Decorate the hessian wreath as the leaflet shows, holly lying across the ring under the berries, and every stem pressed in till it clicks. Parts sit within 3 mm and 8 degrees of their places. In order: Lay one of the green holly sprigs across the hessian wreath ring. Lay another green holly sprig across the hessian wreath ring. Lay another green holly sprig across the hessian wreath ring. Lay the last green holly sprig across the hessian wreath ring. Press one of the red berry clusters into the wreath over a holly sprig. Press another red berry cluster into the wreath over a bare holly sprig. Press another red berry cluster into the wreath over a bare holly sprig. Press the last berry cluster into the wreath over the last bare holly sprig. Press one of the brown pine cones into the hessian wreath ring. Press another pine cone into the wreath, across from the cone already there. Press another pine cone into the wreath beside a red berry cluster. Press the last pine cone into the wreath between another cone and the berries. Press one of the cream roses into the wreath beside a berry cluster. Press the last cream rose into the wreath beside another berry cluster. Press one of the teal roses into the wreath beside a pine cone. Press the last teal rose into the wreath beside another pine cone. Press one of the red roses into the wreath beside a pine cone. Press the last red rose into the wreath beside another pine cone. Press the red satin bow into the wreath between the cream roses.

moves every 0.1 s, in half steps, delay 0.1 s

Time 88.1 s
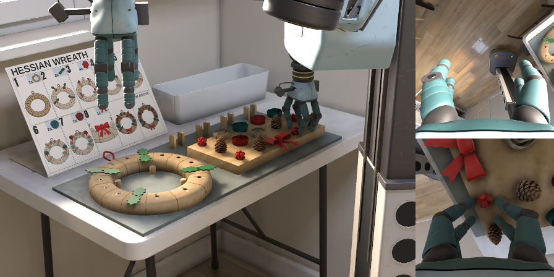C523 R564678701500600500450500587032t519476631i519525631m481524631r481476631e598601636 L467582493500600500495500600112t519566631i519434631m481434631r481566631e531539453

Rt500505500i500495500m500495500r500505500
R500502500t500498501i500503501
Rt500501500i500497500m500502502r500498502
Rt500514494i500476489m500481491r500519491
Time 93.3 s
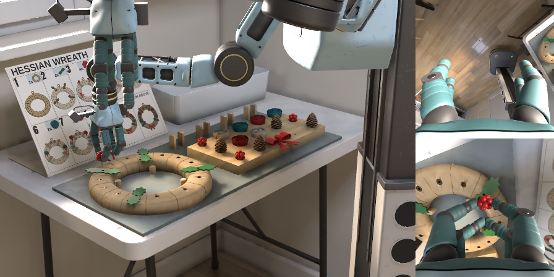C523 R438671637499600504450496586018t518483629i519517630m481505626r481495626e515613632 L467582493500600500495500600112t519566631i519434631m481434631r481566631e531539452

R502528502
R502530502i500456466
R502530502
R502528502
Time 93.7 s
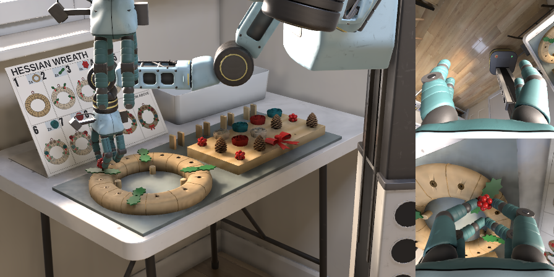C523 R438675637499600504450496586018t518483629i519517630m481505626r481495626e515612632 L467582493500600500495500600112t519566631i519434631m481434631r481566631e531539452

R502526502
R502526502
R502526502
Rt500529483i500456468
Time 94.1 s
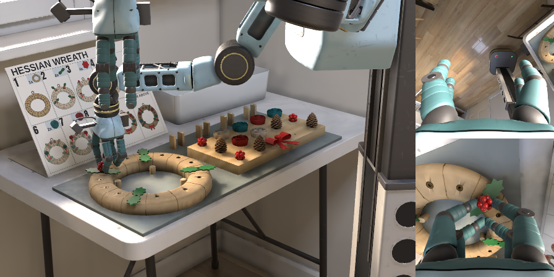C523 R438677637498600504450495587018t518483629i519517630m481505626r481495626e515612632 L468581492500600500495500600112t519566631i519434631m481434631r481566631e531539453

hold
hold
R502510502
R502500502t500523490i500465479m500475482r500525482
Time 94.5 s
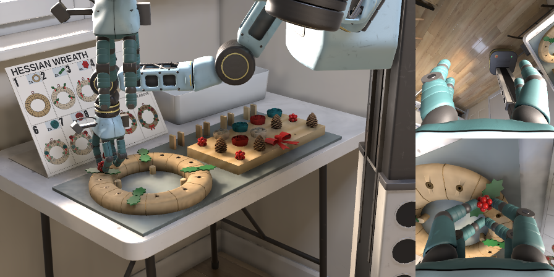C523 R438677637497600504450495587018t518483628i519517630m481505626r481495626e515612632 L468582493500600500495500600112t519566631i519434631m481434631r481566631e531539453

R502496502t500508497i500487495m500491495r500509495
R502496502t500499500i500501500m500501500r500499500
R502494502t500498500i500503500m500503500r500497500
R502490502i500502500m500502500r500498500
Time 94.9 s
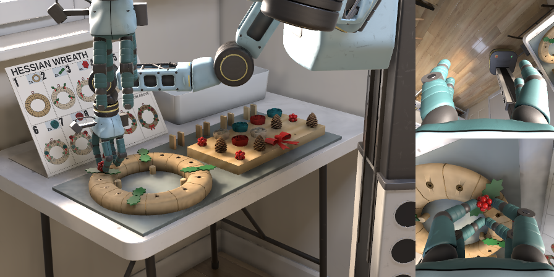C523 R438677637499600504450496586021t518481629i519518630m481506627r481493627e515613632 L467582493500600500495500600112t519566631i519434631m481434631r481566631e531539453

R502478502500498500500
R505466503
R517450511500496500500
R534440526498496498500t500498500i500502500m500505501r500495501
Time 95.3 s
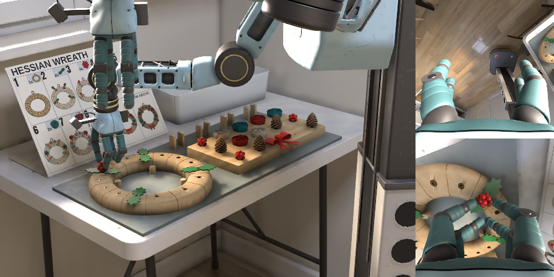C523 R439673637499600504449496586024t518480629i519520630m481508627r481492627e516613632 L467582493500600500495500600112t519566631i519434631m481434631r481566631e531539452

R563448548498494498500t500498502i500504501m500512503r500488503
R591466567498494498500t500497502m500514503r500486503
R610484582498494498500t500497502i500503501m500512503r500488503
R618494588500494498500m500508502
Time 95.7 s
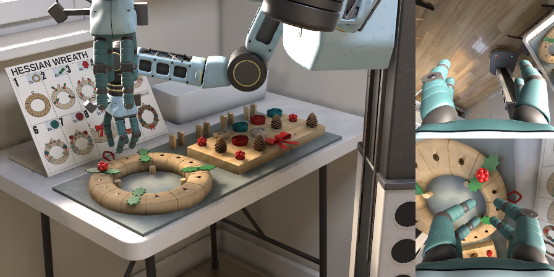C523 R448666644498600503447497585029t518478630i519523631m481518629r481481629e523616634 L467582493500600500495500600112t519566631i519434631m481434631r481566631e531539452

R620498590499494496500i500502500r500496501
R621500592499494496500t501499500r500497501
R623502591497494496500m500502500
R623502591498494498500
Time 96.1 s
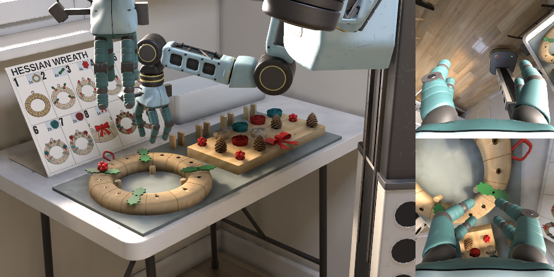C523 R467665658499600502444498583033t518476631i519525631m481524631r481476631e540620640 L467582493500600500495500600112t519566631i519434631m481434631r481566631e531539452

R622500590500494498500m500501500
R618500588500492498500
R608502582
R596506570500494498500
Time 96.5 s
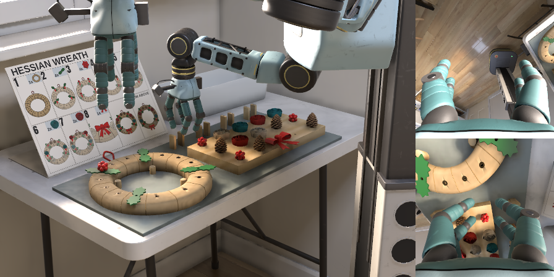C523 R488665674499600501440499580034t519475631i519525631m481525631r481475631e559619646 L467582493500600500495500600112t519566631i519434631m481434631r481566631e531539453

R574508554500494498500
R553508538
R531506522
hold
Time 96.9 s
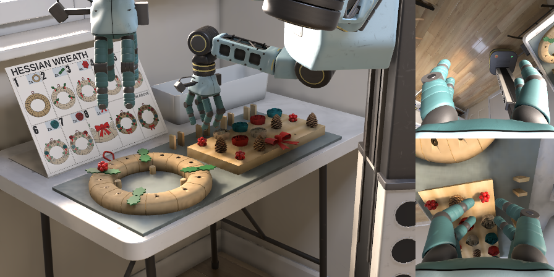C523 R497666681500600500438500579034t519475631i519525631m481525631r481475631e566618647 L467582493500600500495500600112t519566631i519434631m481434631r481566631e531539453

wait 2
R502500502
hold
R502506502
R502518502
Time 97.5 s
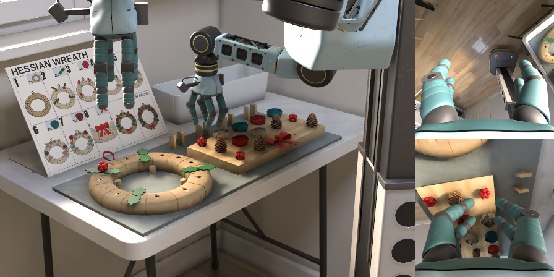C523 R499667682500600500438500579034t519475631i519525631m481525631r481475631e567618648 L467582493500600500495500600112t519566631i519434631m481434631r481566631e531539453

R502534502
R504544501
R502548502
R504544499
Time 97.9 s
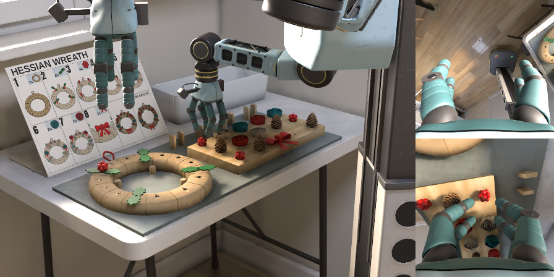C523 R499672682500600500438500579034t519475631i519525631m481525631r481475631e567618647 L467582493500600500495500600112t519566631i519434631m481434631r481566631e531539453

R502538500
R502528500
R502518500t500511500i500489500m500489500r500511500
R502512502t500508498i500488497m500488497r500513496
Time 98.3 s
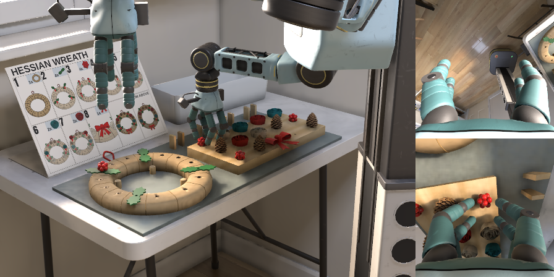C523 R499678682500600500438500579033t519476631i519525631m481525631r481475631e566618647 L467582493500600500495500600112t519566631i519434631m481434631r481566631e531539453

Rt500503500i500497500m500497500r500504500
Rm500496500r500504500
Rt500499501
Rm500497501
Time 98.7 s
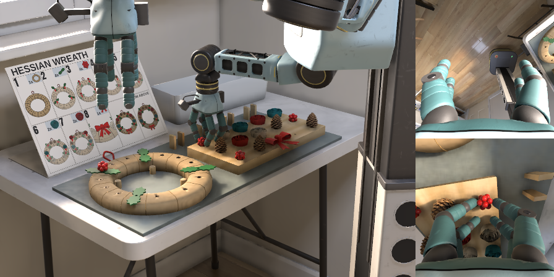C523 R499679682500600500438500579024t519480631i519520631m481517630r481484631e566618646 L467582493500600500495500600112t519566631i519434631m481434631r481566631e531539453

Rt500510497i500486496m500488496r500512495
Rt500523490i500467484m500471484r500530483
Rt500532482i500455469m500460469r500540469
R502496500t500529484i500458471m500470476r500530476
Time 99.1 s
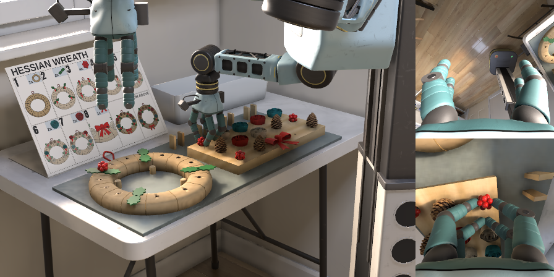C523 R499679682500600500438500579018t519483630i519518631m481505627r481496627e566618646 L467582493500600500495500600112t519566631i519434631m481434631r481566631e531539453

R502492500t499527486i500459473m500472479r500528479
R502484500t499526487i500460475m500473481r500527481
R500472500t500525487i500461475r500526481
R500448500t500525488i500461476m500474482r500526482
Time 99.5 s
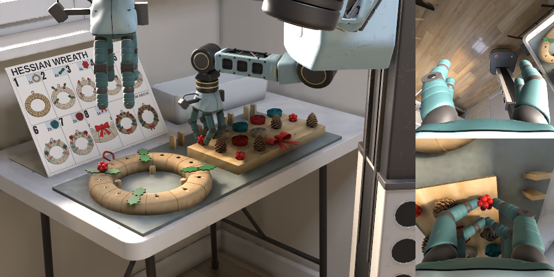C523 R499677682500600500438500579018t518484630i519518631m481505627r481496626e567618647 L467582493500600500495500600112t519566631i519434631m481434631r481566631e531539453

R493428497
R473414485
R445416468500500500500t500524489i500462477r500525483
R413438452m500475483
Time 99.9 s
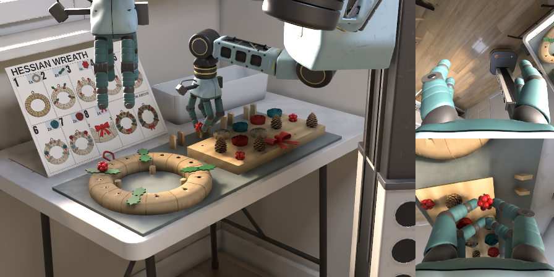C523 R497667681500600501438499579018t518484630i519518631m481505627r481496627e566618647 L467582493500600500495500600112t519566631i519434631m481434631r481566631e531539453

R392464442
R381486434500500502500i500463478r500524484
R379494435t500523489
R390500439503500504500
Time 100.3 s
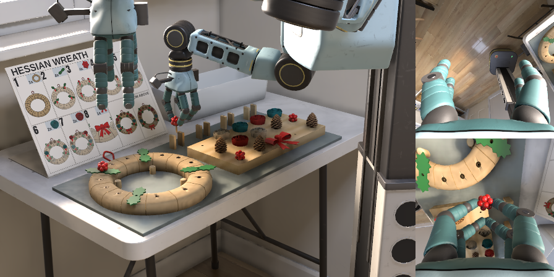C523 R480661672500600501438499579018t518484630i519518631m481505627r481496627e553620648 L467582493500600500495500600112t519566631i519434631m481434631r481566631e531539453

R403502446
R426506458m500476484
R447506470
R470504484
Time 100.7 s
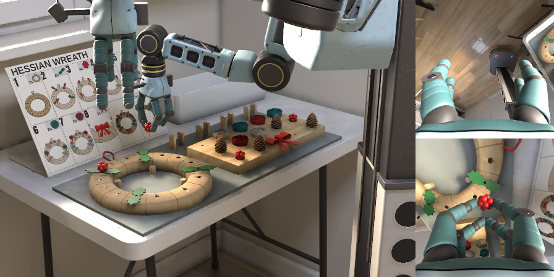C523 R464662663499600502438498579018t518484630i519518631m481506627r481496627e539620646 L467582493500600500495500600112t519566631i519434631m481434631r481566631e531539452

R488502492
hold
hold
hold
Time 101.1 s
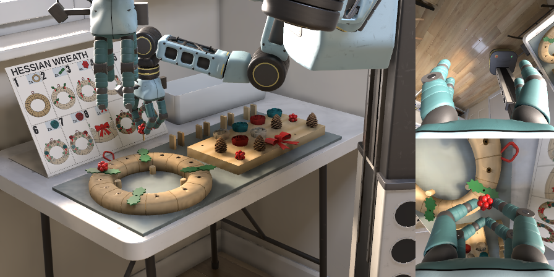C523 R462662662499600502438497579018t518484630i519518631m481506627r481496627e536619645 L467582493500600500495500600112t519566631i519434631m481434631r481566631e531539452

R502512500
R502524500500500502500
R502534500
R502538500
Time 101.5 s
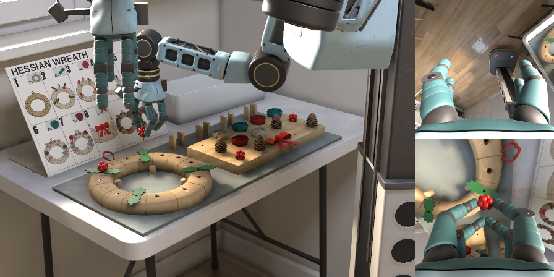C523 R462665662498600502438497579018t518484630i519518631m481506627r481496627e537619644 L467582493500600500495500600112t519566631i519434631m481434631r481566631e531539452

R502538500
R502534500
R502530502
R502528502t500523490i499463477
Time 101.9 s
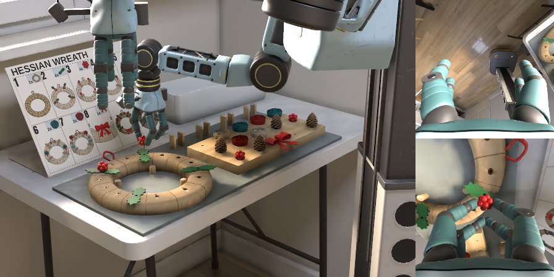C523 R462670661498600502438497579018t518484630i519518631m481506627r481496627e537620644 L467582493500600500495500600112t519566631i519434631m481434631r481566631e531539452

R502530502i499463477
R502530500i499463477
R502530500i499463478
R502528500t501522490i499464479r500523485
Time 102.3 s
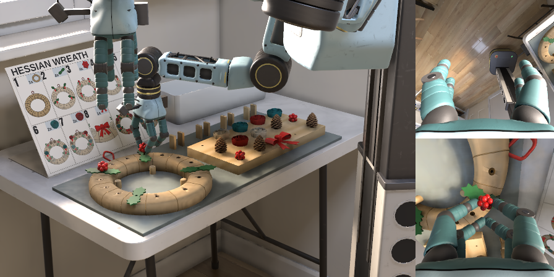C523 R462675661498600502438497579018t518483630i519518631m481506627r481496627e538620644 L467582493500600500495500600112t519566631i519434631m481434631r481566631e531539452

R502526502i499464479m500477485
R502526502i498464479
Ri498464479
Rt499523489i500464480
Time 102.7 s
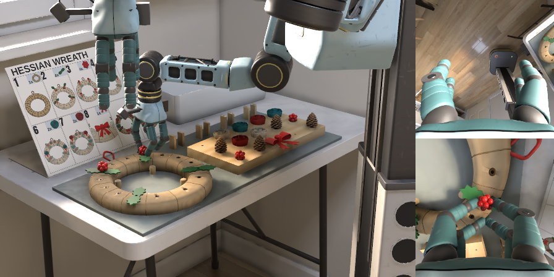C523 R462677662497600502439496579018t519484630i519518630m481506627r481496627e537619644 L468581492500600500495500600112t519566631i519434631m481434631r481566631e531539453

Ri500463479m500476484r500524484
R502522502t500524488i500463478m500475483r500524483
Ri500462477m500474482r500525482
hold
R502516502t500525488i500461476m500473481r500527481
R502504502
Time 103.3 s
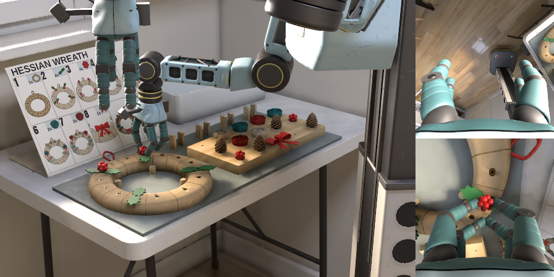C523 R462677661496600502438496579018t519484629i519518630m481506627r481496627e538620644 L468582492500600500495500600112t519566631i519434631m481434631r481566631e531539453

R502498502t500513495i500478491m500485492r500515492
R500496502501500496500t501500500i500499500m500499500r500499500
R502494502t500498500i500502500m500502500r500498500
R502492500t500497500i500504500m500504500r500496500
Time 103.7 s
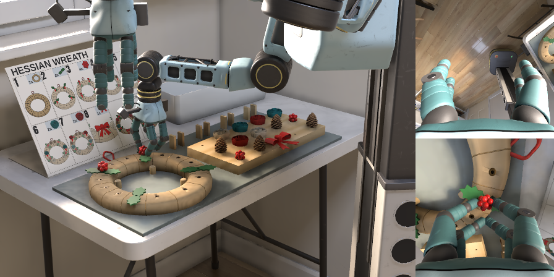C523 R461677662497600502438497579021t519482630i519519630m481507628r481494627e538620644 L467582493500600500495500600112t519566631i519434631m481434631r481566631e531539453

R502484500
R502474500
R509460506500502500500i500499500m500507501r500493501
R524444516t500499501i500499500m500509502r500490502
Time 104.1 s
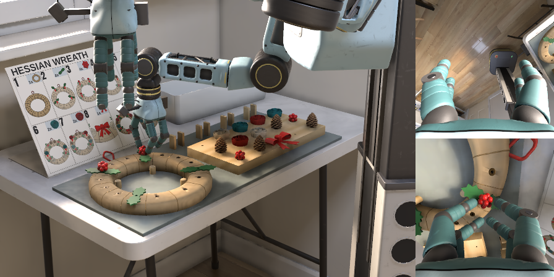C523 R462674661498600503438497579026t519480630i519523630m481510628r481491627e538620644 L467582493500600500495500600112t519566631i519434631m481434631r481566631e531539452

R551442532500504498500t500496501i500502500m500512502r500487503
R582456551500504498500t500496501m500510502r500489502e564500524
R610474568500504498500t500496501i500503501r500492502
R623490575498504498500m500504501
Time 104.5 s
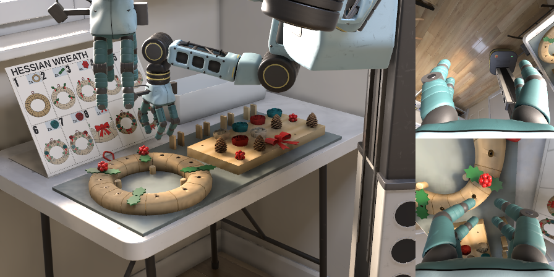C523 R470666667498600503440497580031t519477631i519524630m481522630r481479630e543620645 L467582493500600500495500600112t519566631i519434631m481434631r481566631e531539452

R628496578498504498500
R628500580500504498500m500502501
R628500580500504498500r500499500
R628500580500504498500
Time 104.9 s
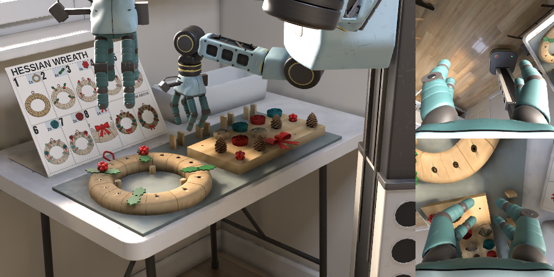C523 R490665679498600502442497581034t519475631i519525631m481524631r481476631e559619648 L467581493500600500495500600112t519566631i519434631m481434631r481566631e531539452

R628500578500506498500
R628500578
R628500578500504498500
R628500578500504498500
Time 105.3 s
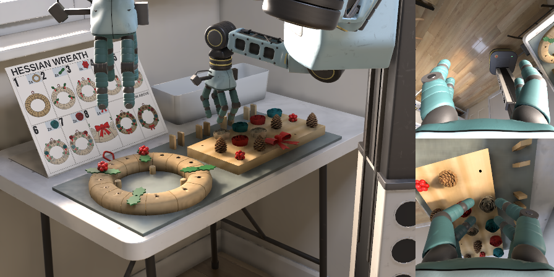C523 R510665692498600501444498583034t519475631i519525631m481525631r481475631e573615649 L467582493500600500495500600112t519566631i519434631m481434631r481566631e531539453

R628500578500504498500
R626500579502504498500
R628500578502504498500
R628500578502506498500
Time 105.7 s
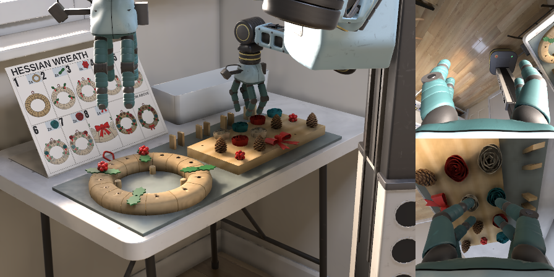C523 R532665706499600500446499584034t519475631i519525631m481525631r481475631e585609650 L467582493500600500495500600112t519566631i519434631m481434631r481566631e531539453

R628500578
R628500578500504498500
R621500573500504498500
R610502568
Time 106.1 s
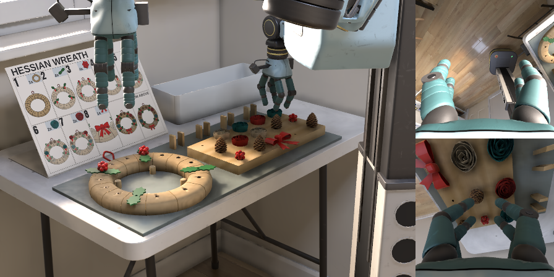C523 R550665717499600500447500585034t519475631i519525631m481525631r481475631e589605651 L467582493500600500495500600112t519566631i519434631m481434631r481566631e531539453

R588506554500504498500
R566508542
R542508526
R523504514502502500500
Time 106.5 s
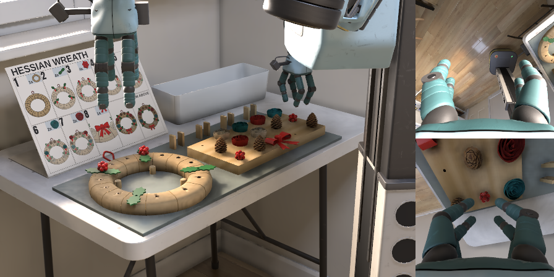C523 R564666726500600499449501586034t519475631i519525631m481525631r481475631e592601655 L467581493500600500495500600112t519566631i519434631m481434631r481566631e531539453

hold
hold
hold
hold
hold
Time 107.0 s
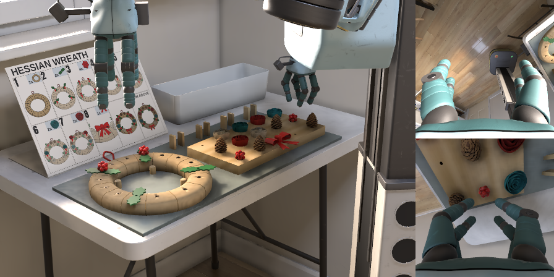C523 R566667727500600500450500586034t519475631i519525631m481525631r481475631e592601656 L467581493500600500495500600112t519566631i519434631m481434631r481566631e531539453

R500500498
hold
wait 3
R500514498
R500528498
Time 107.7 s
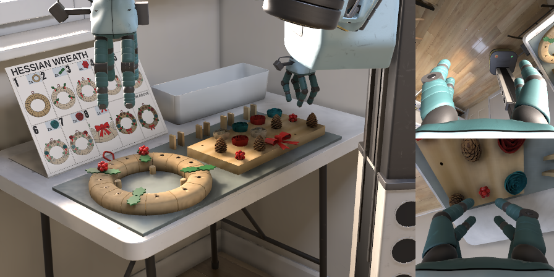C523 R566667727500600500450500586034t519475631i519525631m481525631r481475631e592601656 L467581493500600500495500600112t519566631i519434631m481434631r481566631e531539453

R497542496
R498548498
R500546498
R500542500
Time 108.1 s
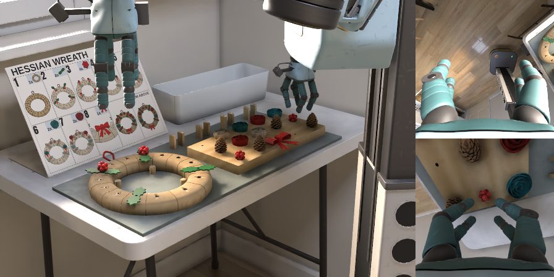C523 R565672726500600500450500586034t519475631i519525631m481525631r481475631e591602656 L467581493500600500495500600112t519566631i519434631m481434631r481566631e531539453

R500532500
R500524500t500506500i500493500m500493500r500505500
R502516500t500504499i500495499m500495499r500504499
Rt500514495i500478492m500478492r500521493
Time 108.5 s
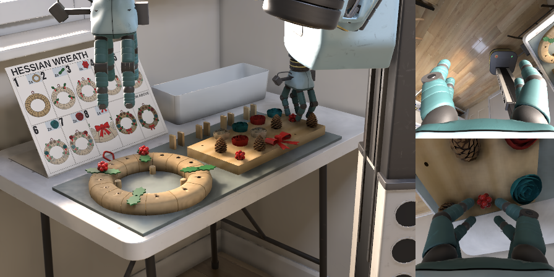C523 R565678726500600500450500586029t519478631i519522631m481523631r481477631e588604656 L467581493500600500495500600112t519566631i519434631m481434631r481566631e531539453

Rt500505500i500495500m500494500r500504500
Rt500498501i500502501r500502501
Rm500503503r500498503
Rt500510496i500482493m500487494r500514495
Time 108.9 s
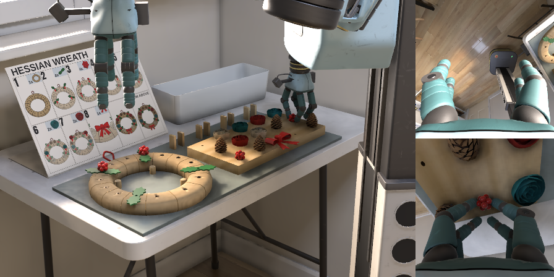C523 R565679726500600500450500586022t519480631i519519631m481513630r481485629e588604656 L467581493500600500495500600112t519566631i519434631m481434631r481566631e531539453

Rt500525488i500464480m500468480r500532481
Rt500533481i500455466m500459467r500541468
Rt500530483i500457469m500468475r500531475
R502496500m500469476
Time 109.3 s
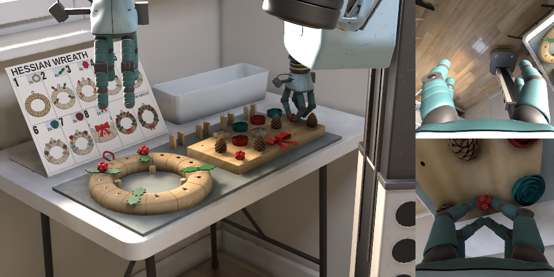C523 R565679726500600500450500586018t519483629i519517630m481504626r481495626e588604656 L467581493500600500495500600112t519566631i519434631m481434631r481566631e531539453

R502488500t500529485
R502478500i500456468r500531475
R500460498
R500438498
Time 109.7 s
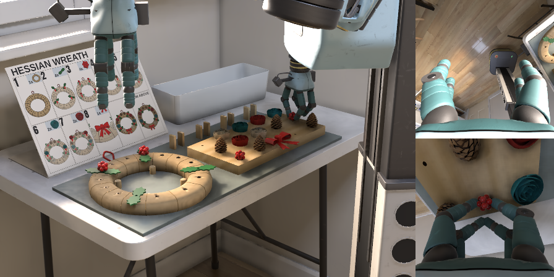C523 R565678726500600500450500586018t519483629i519517630m481504626r481495626e589604656 L467581493500600500495500600112t519566631i519434631m481434631r481566631e531539453

R489420484
R472412463
R450424435t499528485i500457469m500470476r500530476
R431450412
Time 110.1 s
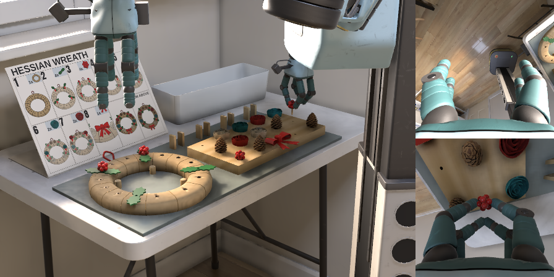C523 R563665723500600501450500586018t519483629i519517630m481504626r481495626e593601652 L467581493500600500495500600112t519566631i519434631m481434631r481566631e531539453

R420476396
R414492389498500502500
R412498387
R412500387500500502500
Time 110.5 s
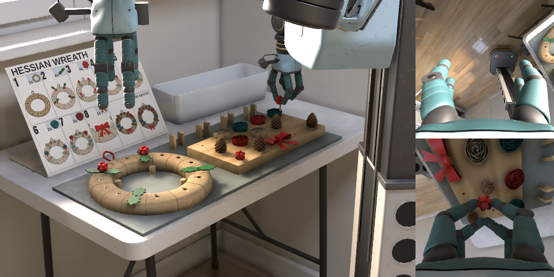C523 R552661709500600501450499586018t518483629i519517630m481504626r481495626e594603645 L467582493500600500495500600112t519566631i519434631m481434631r481566631e531539453

R410500388
R410500388
R410498388
R412498387498500502500
